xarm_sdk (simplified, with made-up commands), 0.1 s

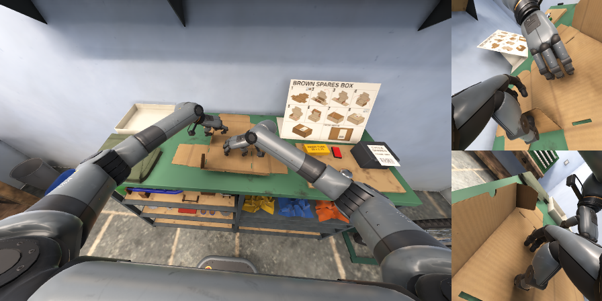R 601 -10 19, 19 1 -98, 10 99 2, 64, tips 15 7 123, 27 89 124, 6 86 125, -16 87 121. L 703 96 54, 24 -7 -97, -28 95 -14, 27, tips 19 -17 107, 27 -77 109, 6 -44 75, -13 -40 67. Base. Head 4 50. Camera 122 6 608, 64 5 -76, 7 -100 0
right.set_servo_cartesian([600.8, -10.3, 19.2, 178.6, 10.7, 174.1])
right.set_gripper_position(563)
right.move_thumb(15.0, 7.3, 122.9)
right.move_index(27.4, 89.1, 123.9)
right.move_middle(5.6, 85.6, 124.7)
right.move_ring(-16.1, 86.7, 121.1)
left.set_servo_cartesian([702.6, 95.9, 54.0, -172.0, 12.3, -162.1])
left.set_gripper_position(236)
left.move_thumb(19.2, -17.2, 107.0)
left.move_index(26.7, -77.1, 109.2)
left.move_middle(5.6, -43.7, 74.8)
left.move_ring(-13.1, -40.1, 67.1)
base.move(0.0, 0.0, 0.0)
head.move(4.1, 50.1)

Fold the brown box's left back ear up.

right.set_servo_cartesian([597.8, -14.0, -3.0, 180.3, 9.7, 174.8])
right.set_gripper_position(546)
right.move_thumb(17.2, 7.6, 123.3)
right.move_index(27.4, 85.2, 125.1)
right.move_middle(5.6, 85.8, 124.8)
right.move_ring(-16.5, 87.0, 121.1)
left.set_servo_cartesian([704.3, 67.0, 34.7, -172.0, 12.2, -162.1])
left.set_gripper_position(250)
left.move_thumb(18.3, -15.9, 107.7)
left.move_index(26.9, -77.6, 109.2)
left.move_middle(5.6, -43.7, 74.7)
left.move_ring(-13.1, -40.1, 67.2)
